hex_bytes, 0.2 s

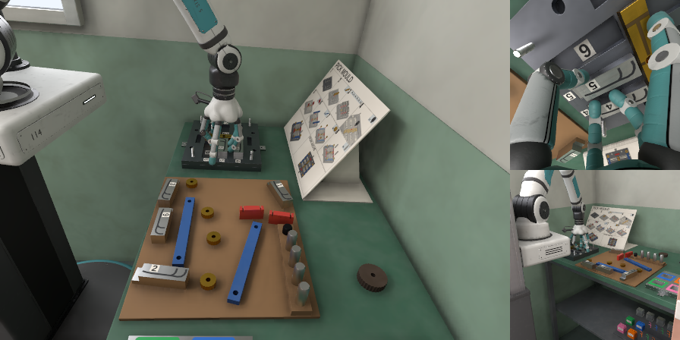R -62 449 785, 0 100 0, 100 0 10, 38, tips 0 -25 146, 90 -29 145, 17 23 147, -16 22 147, -91 -30 145. Base. Camera 502, 4 56 83, 100 -8 0

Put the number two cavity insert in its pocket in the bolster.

60E77773D7FB7F4660C4180080080084C7E77D47F07E97F18008008007A27E67CB800800800
